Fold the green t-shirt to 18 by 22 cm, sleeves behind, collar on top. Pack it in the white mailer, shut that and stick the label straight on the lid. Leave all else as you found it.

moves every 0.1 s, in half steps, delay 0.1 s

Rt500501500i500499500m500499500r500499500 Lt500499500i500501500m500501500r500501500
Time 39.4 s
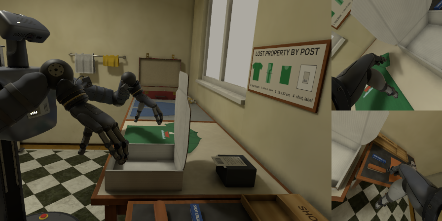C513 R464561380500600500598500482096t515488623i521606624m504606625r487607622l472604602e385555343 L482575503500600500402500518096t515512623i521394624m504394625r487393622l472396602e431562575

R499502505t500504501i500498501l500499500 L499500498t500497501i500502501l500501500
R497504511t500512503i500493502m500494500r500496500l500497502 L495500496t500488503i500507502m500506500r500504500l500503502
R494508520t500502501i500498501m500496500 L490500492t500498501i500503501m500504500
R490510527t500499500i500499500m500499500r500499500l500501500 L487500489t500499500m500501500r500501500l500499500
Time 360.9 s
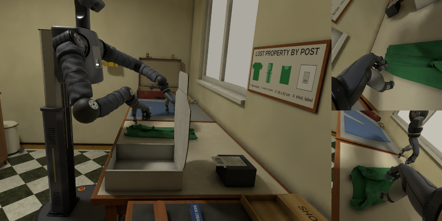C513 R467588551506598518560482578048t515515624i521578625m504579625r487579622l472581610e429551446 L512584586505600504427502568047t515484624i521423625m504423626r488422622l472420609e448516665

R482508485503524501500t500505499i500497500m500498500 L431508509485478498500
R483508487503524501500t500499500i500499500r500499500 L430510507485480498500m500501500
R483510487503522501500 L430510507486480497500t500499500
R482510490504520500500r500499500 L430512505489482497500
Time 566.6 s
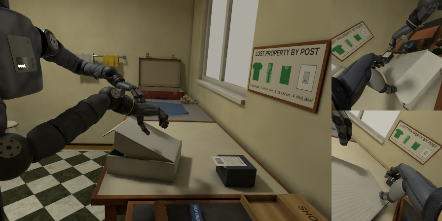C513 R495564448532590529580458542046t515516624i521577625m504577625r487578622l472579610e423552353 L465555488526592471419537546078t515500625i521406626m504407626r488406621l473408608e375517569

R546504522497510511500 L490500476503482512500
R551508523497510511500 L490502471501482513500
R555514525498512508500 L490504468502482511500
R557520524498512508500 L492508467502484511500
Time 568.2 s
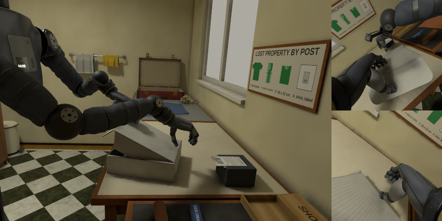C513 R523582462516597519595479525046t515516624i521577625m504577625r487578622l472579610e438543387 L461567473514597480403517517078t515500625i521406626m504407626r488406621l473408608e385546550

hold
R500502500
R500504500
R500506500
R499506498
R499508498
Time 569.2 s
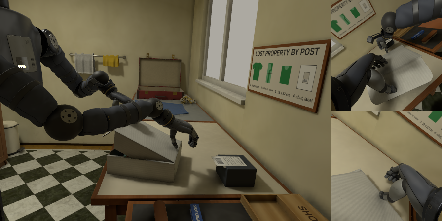C513 R523585462516597519595479525046t515516624i521577625m504577625r487578622l472579610e437544387 L461567473514597480403517517078t515500625i521406626m504407626r488406621l473408608e385546550

R499508498
R501510497
hold
R500500500
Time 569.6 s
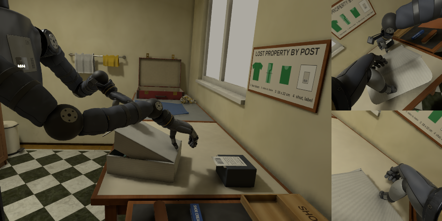C513 R523585461517597519594479525044t516518624i521577625m504577625r487578622l472579610e438543387 L461566472514597480403517517078t515500625i521406626m504407626r488406621l473408608e385546550

hold
hold
Rt499498500
hold
hold
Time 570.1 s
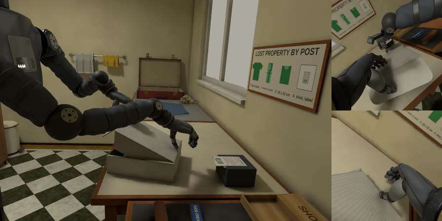C513 R523585461517597519594479525045t515517624i521577625m504577625r487578622l472579610e438543386 L461567473514597480403517517078t515500625i521406626m504407626r488406621l473408608e385547550

R500502500t499497500
R501506502
R501512502
R501514502t500498501
R500514500
Rt501496501
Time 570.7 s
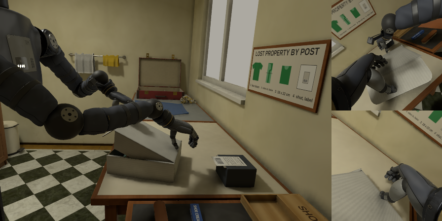C513 R524585462517597519594479525043t514518624i521577625m504577625r487578622l472579610e438543387 L461566472514597480403517517078t515500625i521406626m504407626r488406621l473408608e385546550

R500514500
Rt501494501
Rt501493501
Rt501492501
Rt501491501
Rt502491501
Rt502490500
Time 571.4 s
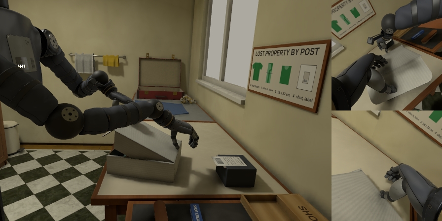C513 R524586462517597519594479525043t515519624i521577625m504577625r487578622l472579610e438543387 L461567472514597480403517517078t515500625i521406626m504407626r488406621l473408608e385547550

R497514499
R497516499t502489500 L503504501
L504506500
Rt502489501 L504508500
R498516501t502488501 L507510500
L507512500501500497500
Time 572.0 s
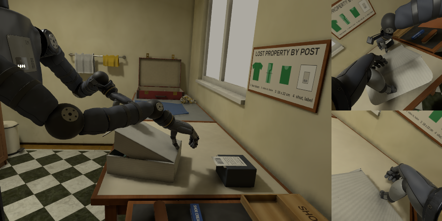C513 R524586462517597519594479525043t515519624i521577625m504577625r487578622l472579610e438543387 L461567472514597480403517517078t515500625i521406626m504407626r488406621l473408608e385547550

Rt502487501 L507514500500500496500
L507514500500500496500t499500500
L509514499500500496500
Rt501486501 L512512500499500494500
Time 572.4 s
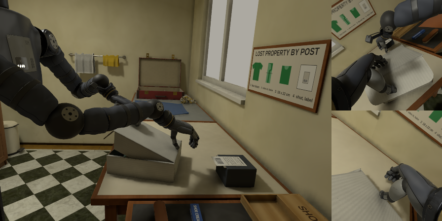C513 R524586462517597519594479525044t515518624i521577625m504577625r487578622l472579610e438543388 L462570472516597480404520518079t516500625i521406626m504407626r488406621l473408608e383548549

R497518502 L512512500499500494500t499498500
L512510500499500494500
Rt502486501 L513510499499500494500
L515510498t499497500
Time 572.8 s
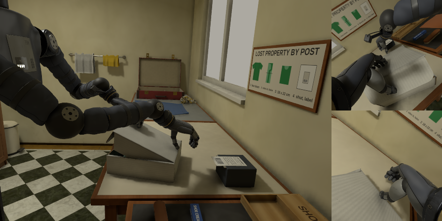C513 R524586462517597519594479525044t515518624i521577625m504577625r487578622l472579610e438543388 L465572472520596479404524517080t515502624i521406626m504407626r488406621l473408608e382549548

Rt502485501 L515510498501500497500t499496500
L513506499t499495500
L512504500499500498500t499494500
L512504500
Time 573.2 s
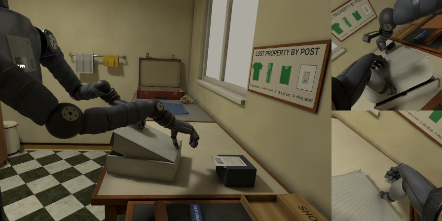C513 R524585462517597519594479525044t515518625i521577625m504577625r487578622l472579610e438543388 L467574471522595479405526517081t515502624i521406626m504407626r488406621l473408608e382550547

Rt503484500 Lt499494501
hold
Lt499494501
Rt503484499
